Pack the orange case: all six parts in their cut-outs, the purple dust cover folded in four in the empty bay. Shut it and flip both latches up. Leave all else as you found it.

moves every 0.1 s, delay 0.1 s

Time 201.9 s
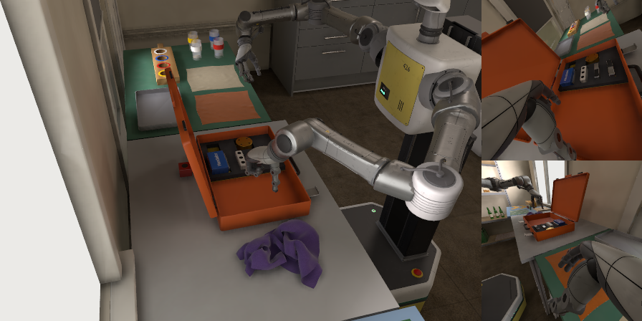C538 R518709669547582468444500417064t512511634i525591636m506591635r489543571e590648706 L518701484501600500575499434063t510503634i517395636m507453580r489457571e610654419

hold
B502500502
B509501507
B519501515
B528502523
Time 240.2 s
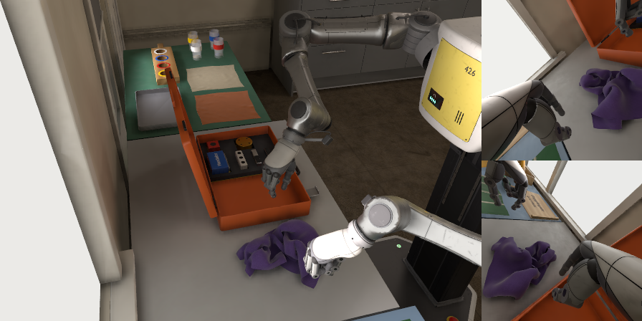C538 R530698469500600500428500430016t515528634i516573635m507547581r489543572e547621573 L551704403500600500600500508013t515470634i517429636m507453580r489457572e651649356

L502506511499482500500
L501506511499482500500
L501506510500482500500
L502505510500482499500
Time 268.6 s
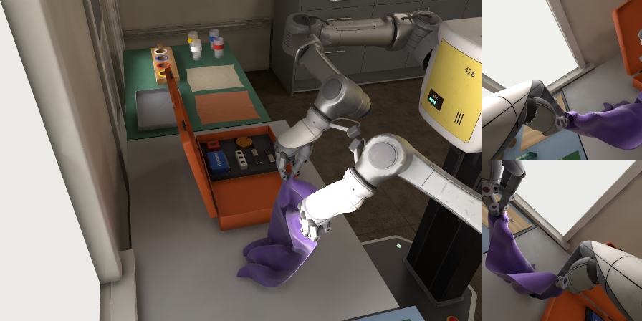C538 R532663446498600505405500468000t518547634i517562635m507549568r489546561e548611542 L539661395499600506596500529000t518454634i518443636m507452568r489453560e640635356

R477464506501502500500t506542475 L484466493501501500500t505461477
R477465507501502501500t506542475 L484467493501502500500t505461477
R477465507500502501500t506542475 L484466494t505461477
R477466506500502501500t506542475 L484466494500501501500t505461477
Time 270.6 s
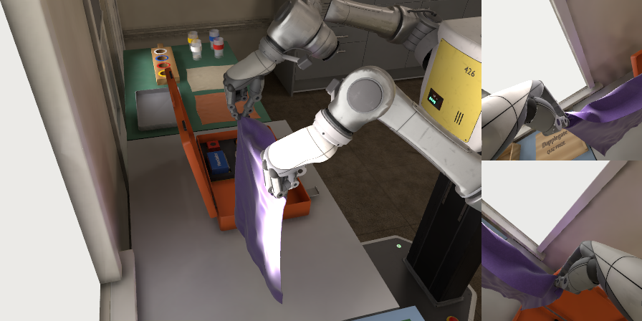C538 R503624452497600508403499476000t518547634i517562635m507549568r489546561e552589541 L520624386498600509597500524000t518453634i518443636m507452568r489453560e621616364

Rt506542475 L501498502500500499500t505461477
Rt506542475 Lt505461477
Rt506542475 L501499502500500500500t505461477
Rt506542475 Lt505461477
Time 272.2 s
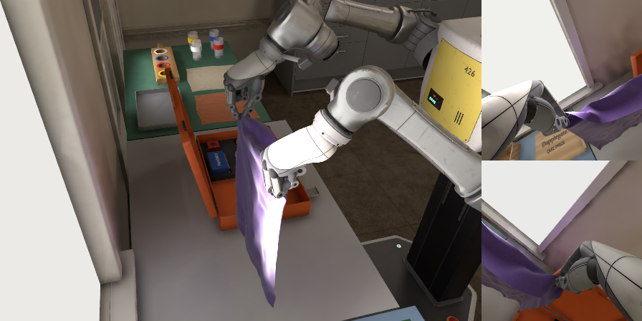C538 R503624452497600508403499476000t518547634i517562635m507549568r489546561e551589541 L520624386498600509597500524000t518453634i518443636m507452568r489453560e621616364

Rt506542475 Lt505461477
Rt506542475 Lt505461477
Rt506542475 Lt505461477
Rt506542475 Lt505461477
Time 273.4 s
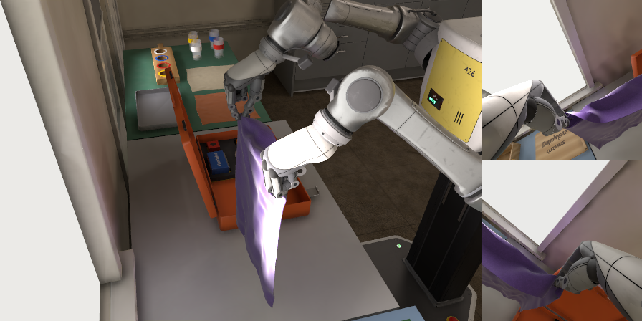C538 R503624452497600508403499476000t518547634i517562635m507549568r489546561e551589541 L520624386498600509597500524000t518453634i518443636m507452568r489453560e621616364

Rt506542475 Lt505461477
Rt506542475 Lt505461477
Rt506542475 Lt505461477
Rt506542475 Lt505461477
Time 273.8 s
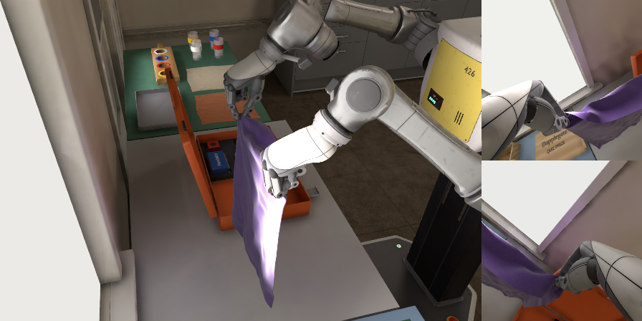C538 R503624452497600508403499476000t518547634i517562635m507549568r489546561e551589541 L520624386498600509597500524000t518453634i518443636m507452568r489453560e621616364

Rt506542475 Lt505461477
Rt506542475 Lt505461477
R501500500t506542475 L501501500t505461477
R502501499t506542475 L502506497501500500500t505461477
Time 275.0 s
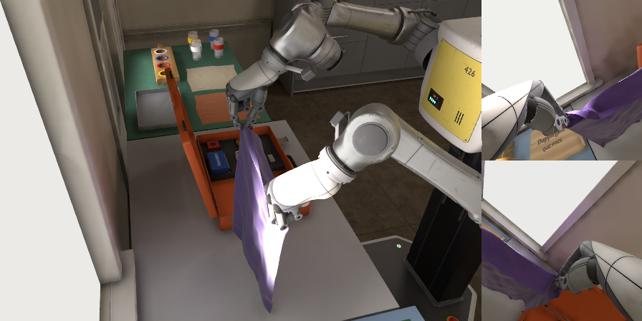C538 R505628446497600508403499476000t518547634i517562635m507549568r489546561e552591536 L522636379497599514597500525000t518453634i518443636m507452568r489453560e627622360

Rt506542475 Lt505461477
Rt506542475 Lt505461477
Rt506542475 Lt505461477
Rt506542475 Lt505461477
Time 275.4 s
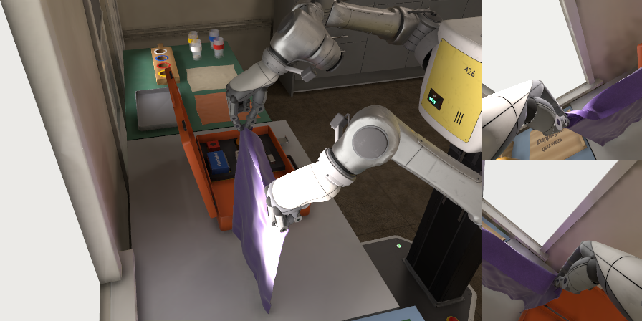C538 R505628446497600508403499476000t518547634i517562635m507549568r489546561e552591536 L521636379497599514597499525000t518453634i518443636m507452568r489453560e628622360

Rt506542475 Lt505461477
Rt506542475 Lt505461477
Rt506542475 Lt505461477
Rt506542475 Lt505461477
Rt506542475 Lt505461477
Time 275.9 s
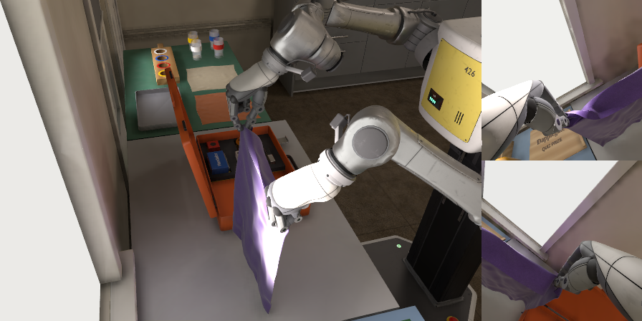C538 R505628446497600508403499476000t518547634i517562635m507549568r489546561e552591536 L521636379497599514597499525000t518453634i518443636m507452568r489453560e628622360

Rt506542475 Lt505461477
Rt506542475 Lt505461477
Rt506542475 Lt505461477
R501500501t506542475 L502499501t505461477
R502505499t506542475 L502500499t505461477
R503512496t506542475 L502500496t505461477
R503516494t506542475 L503501494t505461477
R503516494t506542475 L503501494t505461477
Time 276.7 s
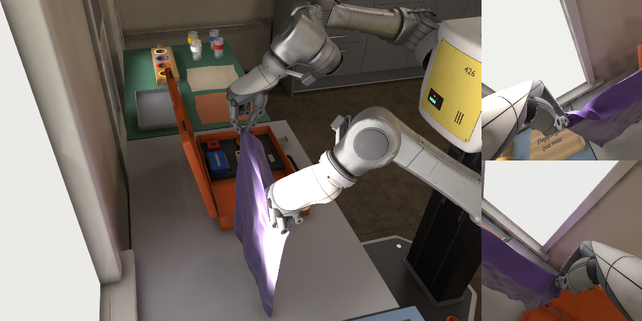C538 R505630445497600508403499476000t518547634i517562635m507549568r489546561e552593535 L522637378497599514597499524000t518453634i518443636m507452568r489453560e628622360

R503510497500500500500t506542475 L502500496t505461477
Rt506542475 Lt505461477
Rt506542475 L502498502t505461477
R504500503t506542475 L505499504t505461477
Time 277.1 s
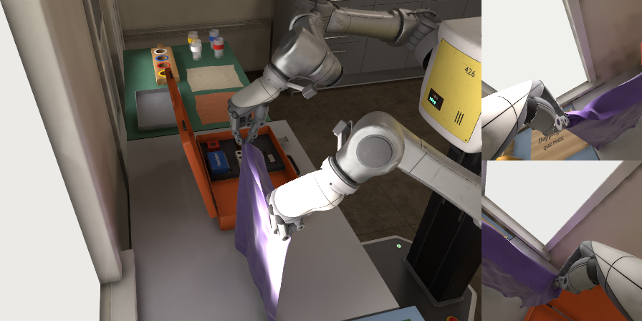C538 R506635443497600509403500476000t518547634i517562635m507549568r489546561e552595533 L522637376497599514597499525000t518453634i518443636m507452568r489453560e629622359

R512503505500500499500t506542475e499500502 L512502505500502500500t505461477
R521505508t506542475e498500508 L521505508500503500500t505461477
R530508512500500499500t506542475e496503512 L530508511500504499500t505461477
R536512514501500498500t506542475e496506513 L536511513500505498500t505461477
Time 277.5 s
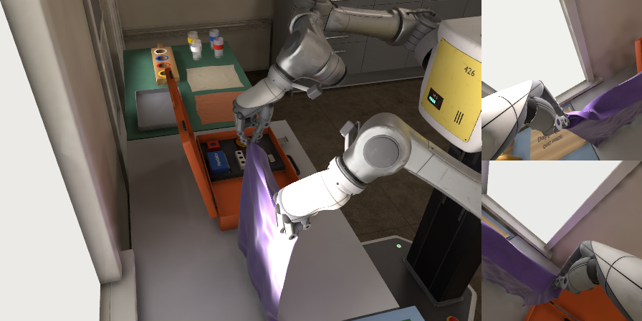C538 R510637444498600509403500476000t518547634i517562635m507549568r489546561e551595536 L527639378497599514597499522000t518453634i518443636m507452568r489453560e634623358

R537514514501500497500t506542475e497505511 L537514514501506498500t505461477
R536518514501500496500t506542475 L536518514502505497500t505461477
R533521513502500494500t506542475 L534521513502505496500t505461477
R532524512502500493500t506542475 L532524512502505494500t505461477
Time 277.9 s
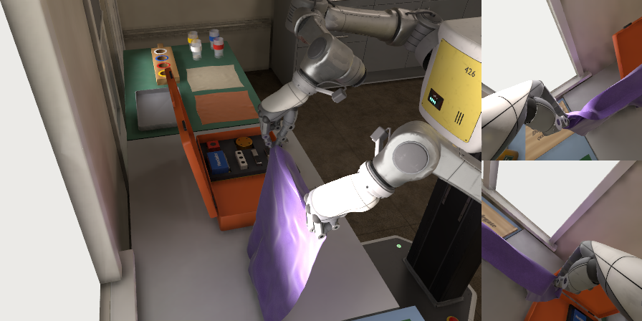C538 R525643450501600509403503475000t518547634i517562635m507549568r489546561e549597542 L542645383500599515599497516000t518453634i518443636m507452568r489453560e647624353

R530526512502500493500t506542475 L530526511502505493500t505461477
R529527511502500493500t506542475 L529527511502505494500t505461477
R527529511502500493500t506542475 L528529511502504494500t505462477
R526531510502500493500t506542475e498517500 L526531510503504494500t505462477
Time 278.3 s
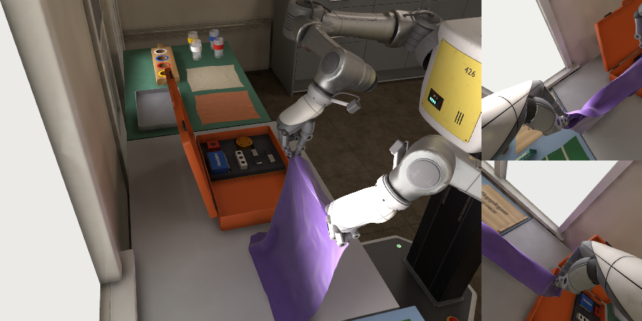C538 R538654454510599511404512475000t518547635i517562635m507549568r489546561e548603545 L555656387509598517599489509000t518453633i518443636m507452568r489453560e657625351

R524533509502500493500t506542475e498518501 L524533509503503493500t505462477
R522534509502500493500t506542475e498521502 L522534509502503493500t505462477
R520535509502500493500t506542475e499522500 L521535508502503494500t505462477
R520536508501500493500t506542475 L519535508502503494500t505462477
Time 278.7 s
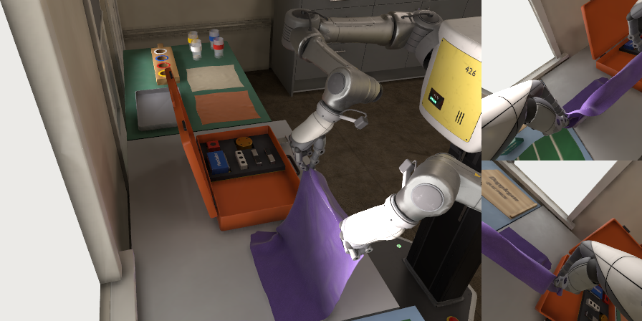C538 R548668458519597514406522476000t518547635i517562635m507549568r489546561e547611546 L565670391519596519598480503000t518453633i518443636m507452568r489453560e663628350

R520535507501500494500t506542475 L519535507502503494500t505462477
R518533507501500494500t506542475 L518533507502502495500t505462477
R513525506501500495500t506542475 L514525506502502496500t505462477
R509516504501500497500t506542475 L509515504t505462477
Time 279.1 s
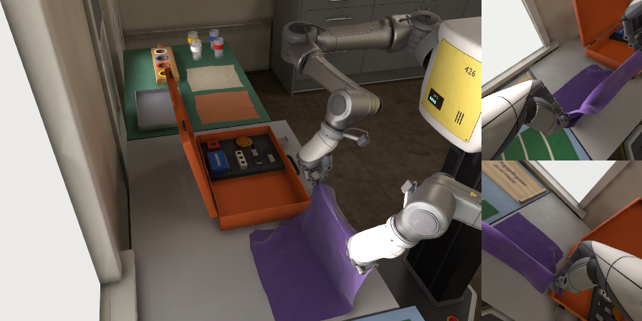C538 R557683461528595516408531476000t518547635i517562635m507549568r489546561e547621547 L573685394527594521596472499000t518453633i518442636m507452568r489453560e667633350

R505507503t506542475 L505507503t505462477
Rt506542475 Lt505462477
Rt506542475 Lt505462477
R500499501t506542475 Lt505462477
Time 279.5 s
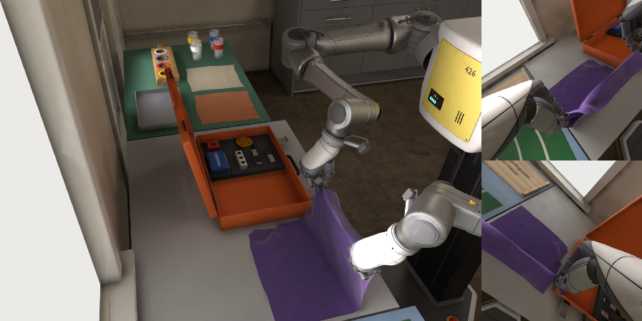C538 R559688462530594517409534477000t518547635i517562635m507549568r489546561e547624547 L576690395529593522595470498000t518453633i518442636m507452568r489453560e668634351

Rt506542475 Lt505462477
Rt506542475 Lt505462477
Rt506542475 Lt505462477
Rt506542475 Lt505462477
Rt506542475 Lt505462477
Rt506542475 Lt505462477
Rt506542475 Lt505462477
Rt506542475 Lt505462477
Rt506542475 Lt505462477
Rt506542475 Lt505462477
R502501502t506542475 L502501501t505462477
R504506502t506542475 L503507502t505462477
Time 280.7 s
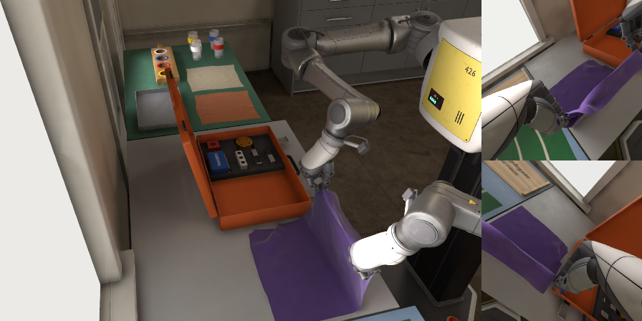C538 R559688462531594517409534477000t518547635i517562635m507549568r489546561e547624547 L576690395529593522595470498000t518453633i518442636m507452568r489453560e668634351

R507515503t506542475 L506516503t505462477
R511525504t506542475 L510526503t505462477
R513532504t506542475 L513534504t505462477
R515536504t506542475 L515538504t505462477
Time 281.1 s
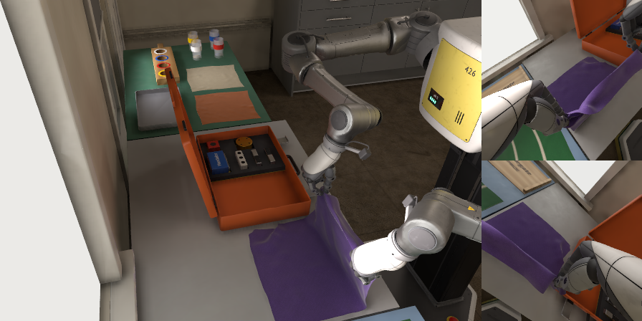C538 R561694462531594517409534477000t518547635i517562635m507549568r489546561e547628547 L578696395530593522595470498000t518453633i518442636m507452568r489453560e670637351

R514533504t506542475e504521498 L514536504t505462477
R511526504t506542475e503514498 L511530504t505462477
R507517504t505539477i508463479e502510500 L509522503t505465479i509542474
R504508503t502522488i504477489m500500502r500499503 L505511502t502481490i505526487m500501504r500502504
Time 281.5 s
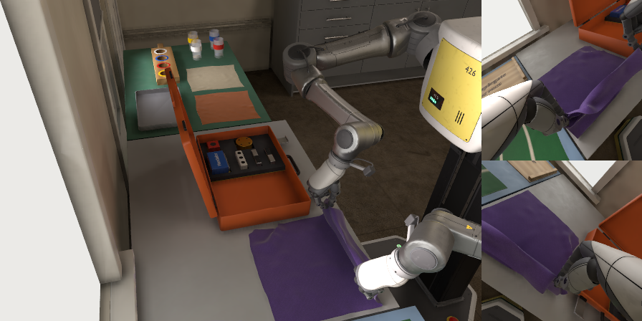C538 R566708463531594517409534477000t518547635i517562635m507549568r489546561e549637546 L583712397530593522595470497000t518453633i518442636m507452568r489453560e675645352

Rt499496497i501498498m499499506r500499506 L502503502t498506499i500500497m500501509r500501505
Rt497483500i498509501m499499507r500496508 Lt497517501i498483500m500500509r500504508
Rt497481500i495512501m499500506r500498507 L501498501t497518501i498483499m500499505r500502508
R500498501i497512502m500500504r500499505 Lt497515501i498485500m500500502
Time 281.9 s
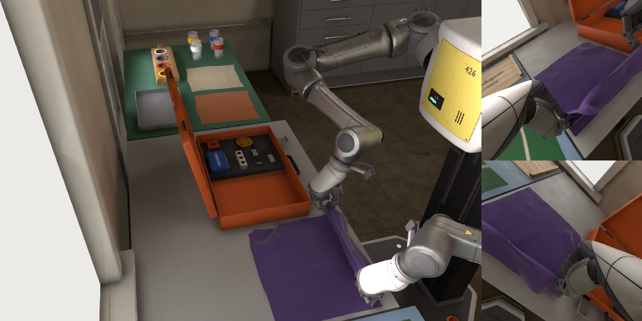C538 R567710464531594517409534477000t517542633i519562634m507548573r489544566e549638546 L584715397529593522595470498000t517459633i518440635m507453575r489455565e676646353

Rt499495500i499504500 Lt499505500i499496500m500500502
R501498501m500500502 L500498501i500501500
R500498501i500499500m500500502 L500497501t500498500m500500502
R498497501m500500502 L499496501i500502500
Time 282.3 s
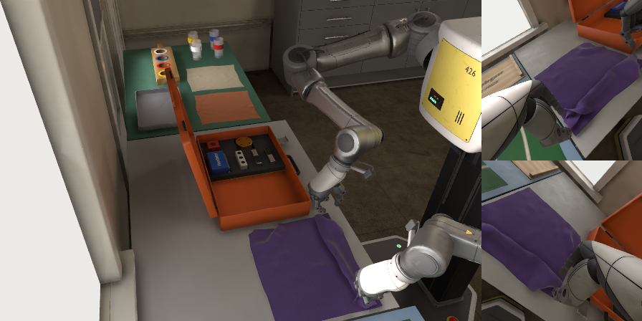C538 R567710464531594517409534477015t515529634i516572635m507548577r489543571e549638546 L584715397529593522595470498016t515472634i516426635m507452578r489457571e676646353

R493495500499501502500 L494494501499499501500
R483491499498503504500m500500502 L484488499497497503500m500501501
R472487498497504507500m500499501 L473482498495495505500
R462484497496504509500 L463477497493494507500m500500501
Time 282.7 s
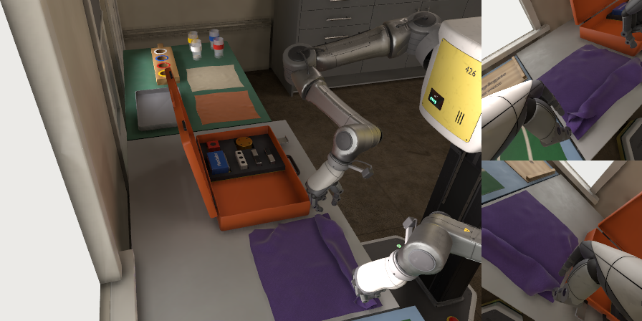C538 R563708463528595515408531478015t515529634i516572636m507548579r489543571e549637547 L581712396527594521596472500014t515470634i516428635m507453579r489457571e674646353

R455486496495504511500 L457477496492493508500
R452494496495505511500e499496503 L452484495491493509500
R454505495495505510500e500501501 L452496495491493509500
R457516495496504509500 L454509495493494508500
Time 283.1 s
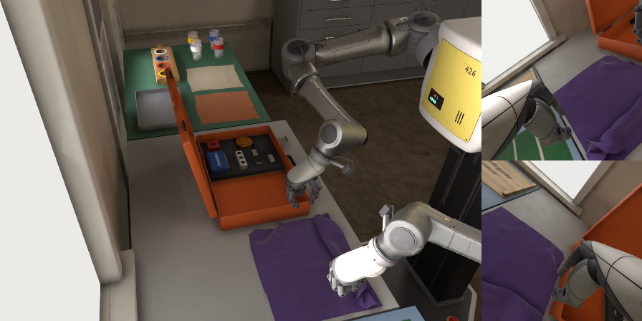C538 R545703461516598508403517483014t515529634i516572636m507547580r489543571e548634549 L562704394515598513598483512014t515470634i516428635m507453580r489457571e662651355

R461524496496503508500 L457520496494495507500
R463529497497503507500 L460527496494495506500e471526520
R468529498497502506500 L465530497495496506500
R476527498497502505500 L472528498495497505500
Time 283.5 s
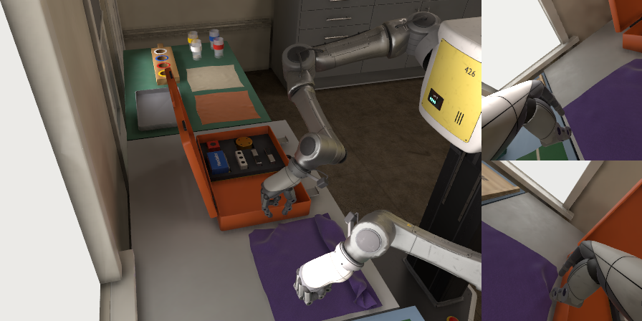C538 R526712458505600503401506487014t515529634i516572636m507547580r489543571e549639548 L543711391506600505598493521014t515470634i516428635m507453580r489457571e649661362

R485524499498501505500 L482525499496497504500
R492520500e505513494 L490521500
R497518500499500501500e504510495 L496519500
R499517500e504511495 L499518500
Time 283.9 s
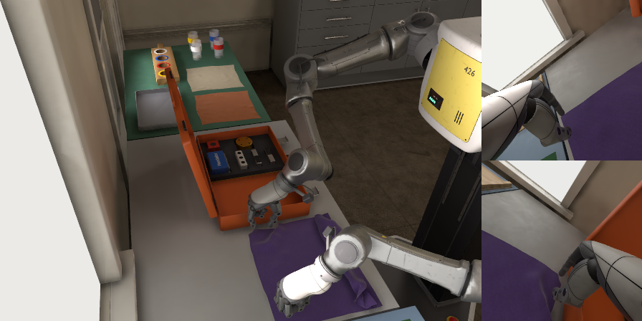C538 R518723457500600501401500489014t515529634i516572636m507547580r489543571e551646546 L533722390501600501597499525014t515470634i516428635m507453580r489457571e643669369

R501517501e505513497 L500518501
R501514501e504509496 L501515501
R501511501 L501511502
R501505502 L501505501
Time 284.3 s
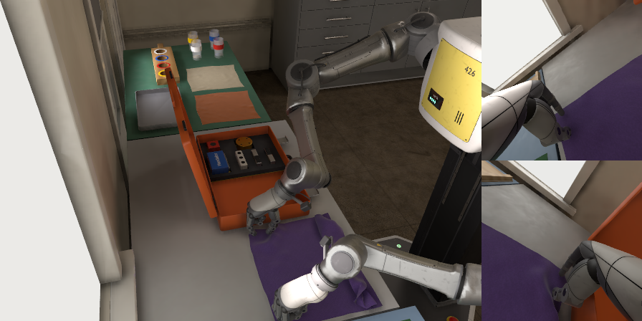C538 R518730457500600501401500489014t515529634i516572636m507547580r489543571e553650544 L532730390501600501597499524014t515470634i516428635m507453580r489457571e643673371

Rt500501501
Rt500499501
Rt500508498i501490497m500500499r500500499 Lt500498500i500502500
Rt502523492i504475491m500500497r500500497 Lt501496500i501504500
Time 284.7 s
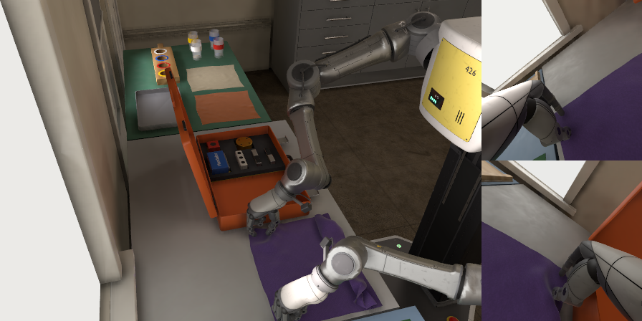C538 R518730457500600500401500489013t515530634i516572636m507547580r489543571e553650544 L532730390500600500597500524013t515470634i516428635m507453580r489457571e643673371

Rt504537484i506464483m500500496
Rt504534484i506469484r500500497 Lt500496500
Rt502526488i504478488m500500497r500500497 Lt501497500i500503500
R501501501t503529485i505474485m500500497r500500497 Lt501497500i500503500
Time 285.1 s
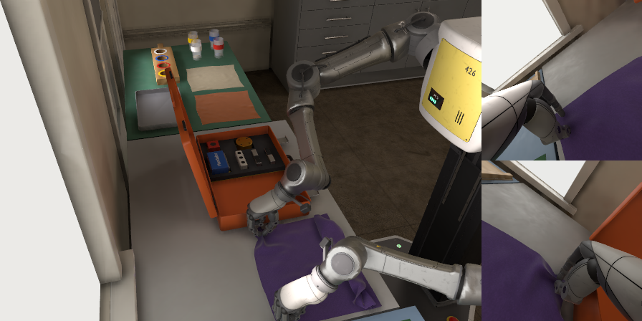C538 R518731457500600500401500489000t517542631i519557631m507547577r489543568e553650544 L532730389500600500597500524009t516467634i517431635m507453580r489457571e643673371

Rt503530485i505473485m500500497r500501497 Lt501496500
Rt503531484m500500497r500501497 Li500503500
Rt503531484i505472484m500500497r500501497 Lt500496500i500503500
Rt504532483i506471483m500500497r500501497 Lt500496500
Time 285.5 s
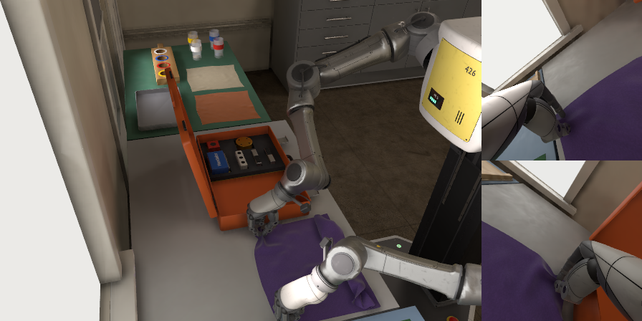C538 R517731457500600500401500489000t517542631i519556632m507547573r489544564e553650544 L532730390500600500597500524004t516464634i517434635m507453580r489457571e643673371

Rt504533483m500500497 Li500503500
Rt504533483m500501497r500501498 Lt500496500i500503500
R501502501500500500500t504534483i506470483r500501499 Lt501496500i501503500
Rt504534482i506470482m500501499 Lt501495500i501504500
